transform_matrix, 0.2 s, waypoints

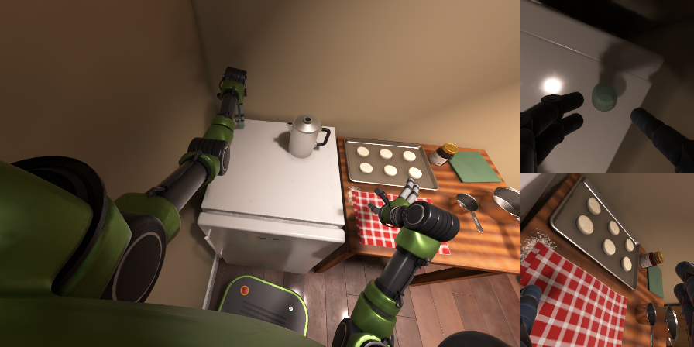R 541 -291 968, 84 -19 -51, 36 -51 78, 126, tips 0 -75 146, 12 74 147, -12 74 147. L 796 367 925, 0 0 -100, 89 46 0, 46, tips 0 32 146, 12 -31 147, -12 -31 147. Base. Camera 101 23 1577, 52 18 -83, 32 -95 0
right matrix: 0.408 0.357 0.840 0.541 0.837 -0.514 -0.188 -0.291 0.365 0.780 -0.509 0.968; gripper: 0.126; thumb: 0.000 -0.075 0.146; index: 0.012 0.074 0.147; middle: -0.012 0.074 0.147
left matrix: -0.459 0.889 -0.002 0.796 0.889 0.459 -0.001 0.367 0.000 -0.002 -1.000 0.925; gripper: 0.046; thumb: 0.000 0.032 0.146; index: 0.012 -0.031 0.147; middle: -0.012 -0.031 0.147
base: 0.000 0.000 0.000

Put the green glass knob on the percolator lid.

right matrix: 0.408 0.356 0.841 0.542 0.837 -0.515 -0.188 -0.290 0.365 0.780 -0.508 0.968
left matrix: -0.459 0.889 0.004 0.796 0.889 0.459 0.001 0.364 0.000 0.004 -1.000 0.900
